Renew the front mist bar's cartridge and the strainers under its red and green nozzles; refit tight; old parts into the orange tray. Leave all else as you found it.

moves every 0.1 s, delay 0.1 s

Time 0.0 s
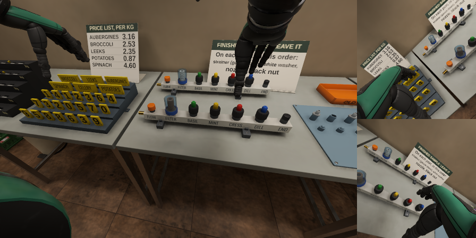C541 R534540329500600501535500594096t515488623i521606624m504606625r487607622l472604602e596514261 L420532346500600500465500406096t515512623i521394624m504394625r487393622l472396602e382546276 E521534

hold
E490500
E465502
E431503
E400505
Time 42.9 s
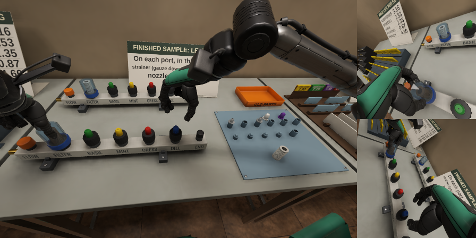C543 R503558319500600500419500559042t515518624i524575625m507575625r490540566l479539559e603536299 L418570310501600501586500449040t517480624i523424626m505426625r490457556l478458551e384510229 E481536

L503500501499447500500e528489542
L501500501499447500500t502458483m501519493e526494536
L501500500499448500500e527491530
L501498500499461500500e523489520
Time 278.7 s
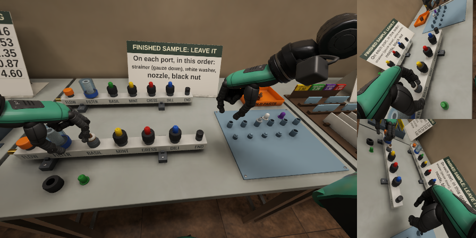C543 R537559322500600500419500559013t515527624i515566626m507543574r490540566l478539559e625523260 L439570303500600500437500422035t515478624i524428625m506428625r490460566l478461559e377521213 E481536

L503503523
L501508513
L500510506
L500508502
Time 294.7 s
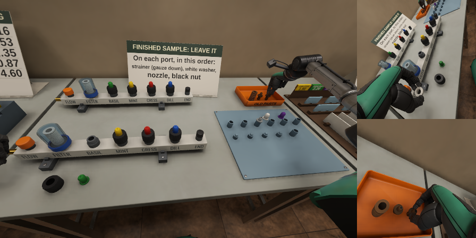C543 R620592402500600500528500596004t517532624i516558625m507545563r490543556l478542551e606547294 L402572287500600500437500422018t515471624i524437626m506437625r490458557l478459552e379535187 E481536

Rt498493501i499508500m499499508r500498507l500499504
Rt499500501i500501501r500500504l500499503
R500495500i500498501m500501504r500499503l501498505
R500486500t500503500m500500502r500500502
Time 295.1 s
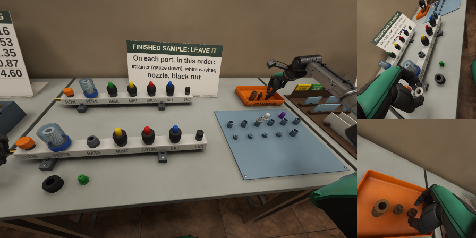C543 R620592401500600500528500596017t515524624i515569625m506543570r490541562l478541555e606547294 L402572287500600500437500422018t515471624i524437626m506437625r490458557l478459552e379535187 E481536

R499478498501499500500m500500502r500500502l501499503
R498473496501497500500m500500502r500500502
R495475490500494500500m500500502r500500502l500500501
R489482483499489500500l500500501
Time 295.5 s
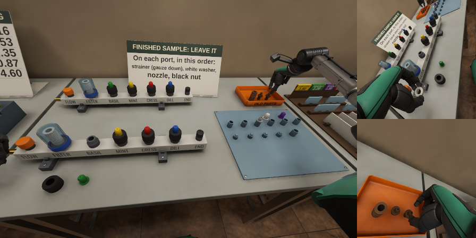C543 R619584401500600501526499597013t515527624i515567626m506543573r490541564l479539559e608545293 L402572287500600500437500422018t515471624i524437626m506437625r490458557l478459552e379535187 E481536

R483490473499483500500r500499501
R478496464500477501500
R474499457500473501500
R471499454499471501500
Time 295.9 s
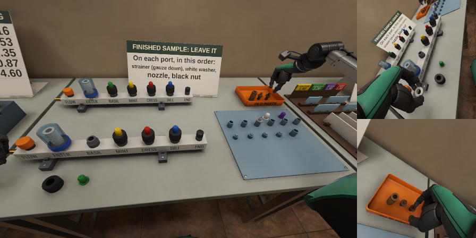C543 R612579390501600501502499600013t515527624i515567626m506543574r490540566l478539560e616540282 L402572287500600500437500422018t515471624i524437626m506437625r490458557l478459552e379535187 E481536

R470500453499470501500
R470501454499470501500
R472501455499471501500e506480473
R473500457499471502500e505489475
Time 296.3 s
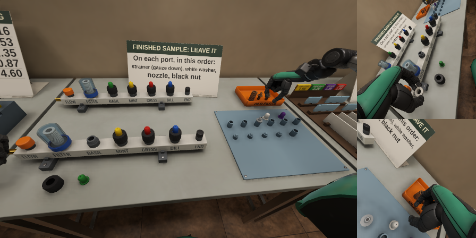C543 R600579371501600501460500592013t515527624i515567626m506543574r490540566l478539560e623526266 L402572287500600500437500422018t515471624i524437626m506437625r490458557l478459552e379535187 E481536

R477501463500475502500
R482505471500481501500
R488509481499488501500
R493513490499493501500
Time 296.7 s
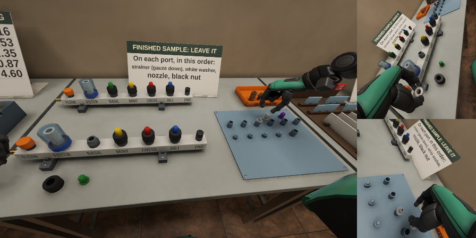C543 R590580355501600501430499572013t515527624i515567626m506543574r490540566l478539560e625521258 L402572287500600500437500422018t515471624i524437626m506437625r490458557l478459552e379535187 E481536

R497511496
R499505499
hold
R500500500
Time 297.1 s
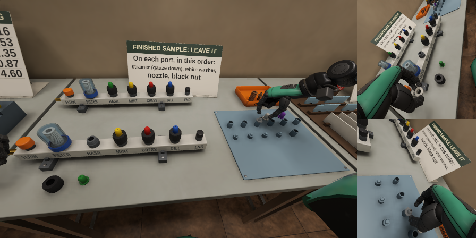C543 R588584352500600501426499567013t515527624i515567626m506543574r490540566l478539560e625522257 L402572287500600500437500422018t515471624i524437626m506437625r490458557l478459552e379535187 E481536

hold
R499504501
R497510502
R497514502
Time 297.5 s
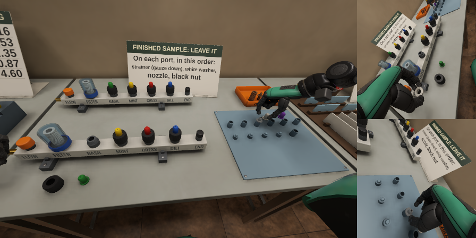C543 R588586352500600500426500567013t515527624i515567626m506543574r490540566l478539560e625522258 L402572287500600500437500422018t515471624i524437626m506437625r490458557l478459552e379535187 E481536

R498513501
R500509500
R500504500
R500501500
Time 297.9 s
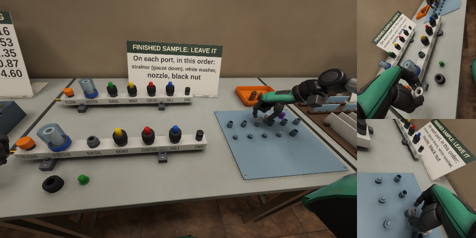C543 R587590353500600500426500567013t515527624i515567626m506543574r490540566l478539560e625523259 L402572287500600500437500422018t515471624i524437626m506437625r490458557l478459552e379535187 E481536

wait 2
Rt499505500i500494500
hold
Rt500505500i501493500
Rt500505500i501493500
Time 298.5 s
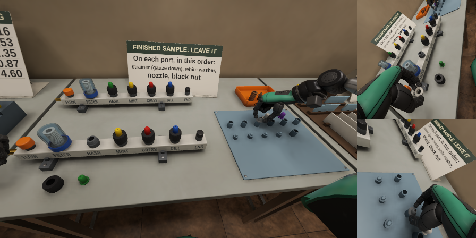C543 R587591353500600500426499567008t515530624i515563626m506543574r490540566l478539560e625523259 L402572287500600500437500422018t515471624i524437626m506437625r490458557l478459552e379535187 E481536

Rt500504500i501494500
Rt500504500i501493500
Rt501503499i501495498
Rt501509497i501490496m500500498r500500498l501501498
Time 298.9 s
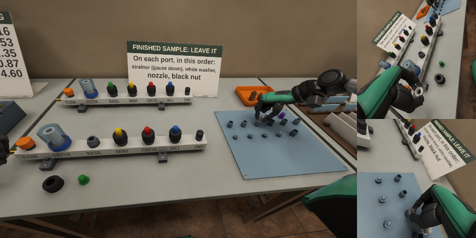C543 R587591353500600500426499567002t515533625i516557627m506543574r490540566l478539560e625523259 L402572287500600500437500422018t515471624i524437626m506437625r490458557l478459552e379535187 E481536

Rt502515495i502486494m500500497r500500497
Rm500500497l501500497
R500496500t502516495i503485494m500500497r500500497l501500497
R500488500m500500497r500500497
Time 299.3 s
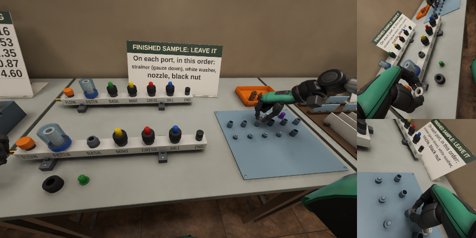C543 R587591353500600500426499567000t515534624i516556626m506543571r490540563l479539557e625523259 L402572287500600500437500422018t515471624i524437626m506437625r490458557l478459552e379535187 E481536

R500482500t501515495m500500497l500500498
R500480499m500500497r500500497l500500498
R499476499
R498470500t502514495m500500497r500501497l500501498
